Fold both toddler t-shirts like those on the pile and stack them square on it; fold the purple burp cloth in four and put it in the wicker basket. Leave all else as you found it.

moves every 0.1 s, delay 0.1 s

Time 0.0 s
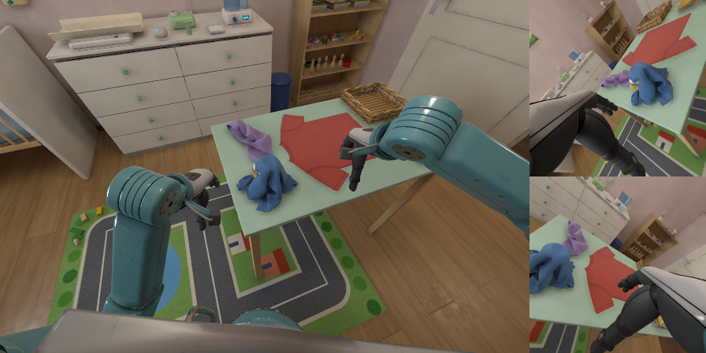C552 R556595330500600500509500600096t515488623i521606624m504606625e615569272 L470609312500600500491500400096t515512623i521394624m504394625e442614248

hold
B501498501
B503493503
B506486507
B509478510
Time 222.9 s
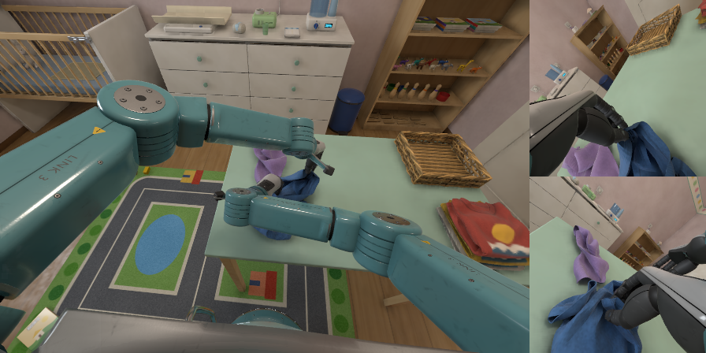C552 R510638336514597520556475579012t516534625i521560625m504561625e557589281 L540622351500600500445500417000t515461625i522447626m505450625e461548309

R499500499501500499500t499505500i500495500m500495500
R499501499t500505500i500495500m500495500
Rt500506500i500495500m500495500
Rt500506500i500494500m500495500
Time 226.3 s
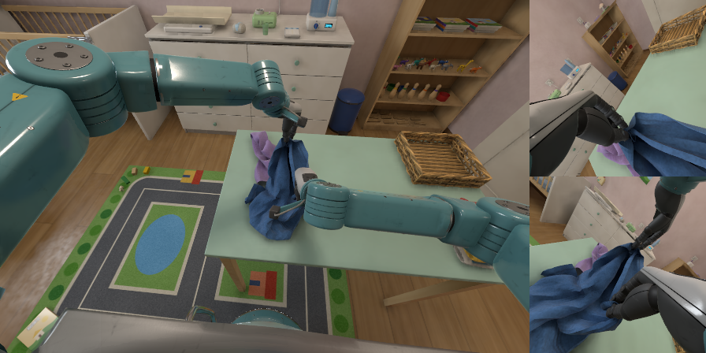C552 R530619325501599514504486599000t515538626i521552626m504553626e599578280 L521600364500600500450500413000t515461625i522447626m505450625e445536311

R526485497496488500500 L488489502500498501500e492489499
R525484498496488500500 L490489502500497501500
R523484498497489500500 L493488500500497500500
R520483499498490500500 L495489499500496500500
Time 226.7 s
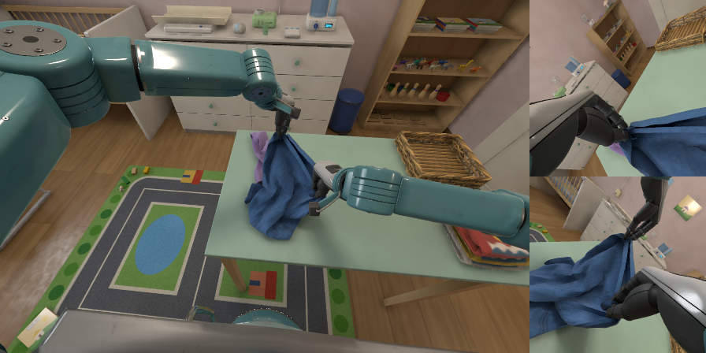C552 R541613324499600509486491599000t515538626i521552626m504553626e614569274 L516595364500600500453500412000t515461625i522447626m505450625e441532311

R519482500498492500500 L495488498500496500500
R519481501498493499500e518478489 L495488496500497500500
R519482502498493499500 L494489494500497500500
R519482503497492499500 L494489492500496501500
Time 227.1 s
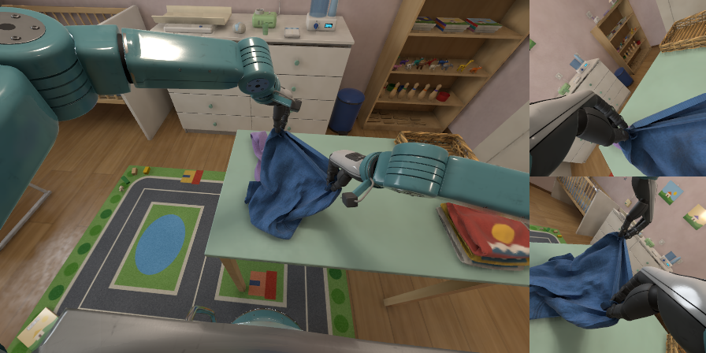C552 R549604324499600507473493596000t515538626i521552626m504553627e623560268 L515590362500600500457500410000t515461625i522447626m505450626e438529310

R519480504497493499500 L494489490500496501500
R519479505498493499500 L494489488500496500500
R519479506498493499500 L494489487500496500500
R518478507498493499500 L494490485500496501500
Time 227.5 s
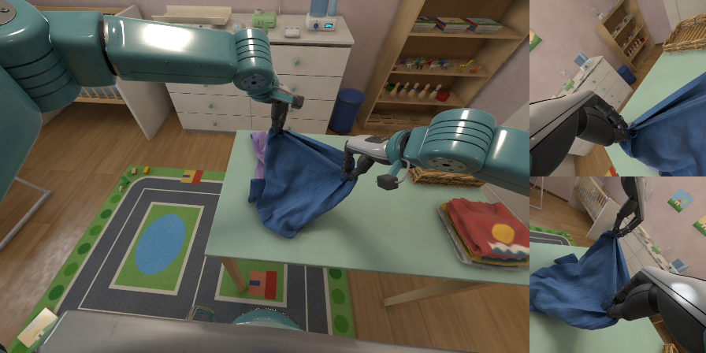C552 R556595326499600504462496592000t515538626i521552626m504554627e628552263 L513585357501600500462500407000t515460625i522447626m505450626e435525309

R517477509498493499500 L495490483500497501500e495488497
R516477509498493499500 L496490482500497500500e494488497
R514478509498494499500 L496492483500497500500e496489496
R512481508499495499500 L496493484500497501500e496492497
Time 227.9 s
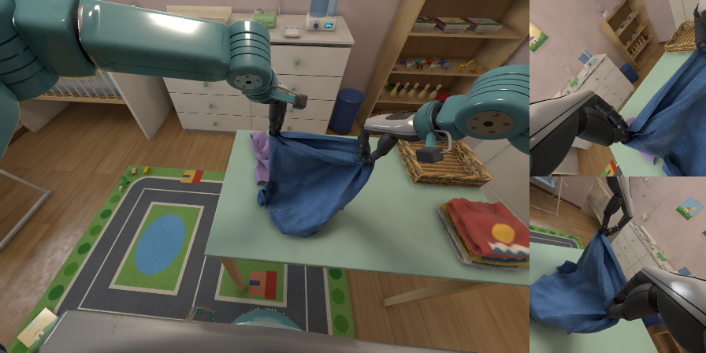C552 R563585329499600501451499587000t515538626i521552626m504553627e630547261 L511581350501600500467500406000t515460625i522447626m505449626e432521308

R509485506499496499500 L497495488500497501500e497495498
R507490505499497499500 L498498492e499497499
L498499496
R503499501
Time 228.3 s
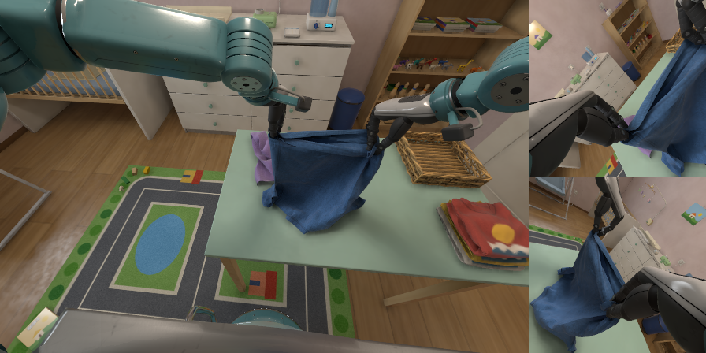C552 R566579331500600500446500584000t515538626i521552626m504554627e630544261 L510579345500600500470500405000t515460625i522447626m505449626e431518307

hold
hold
hold
hold
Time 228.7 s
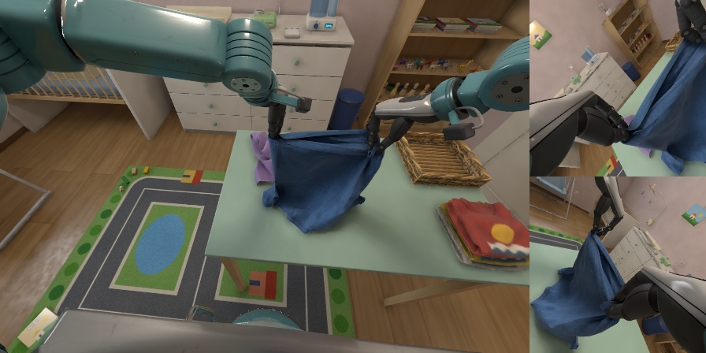C552 R566579331500600500445500584000t515538626i521552626m504554627e631544261 L510579345500600500470500405000t515460625i522447626m505449626e431518307

hold
hold
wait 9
B500499500
B497495500
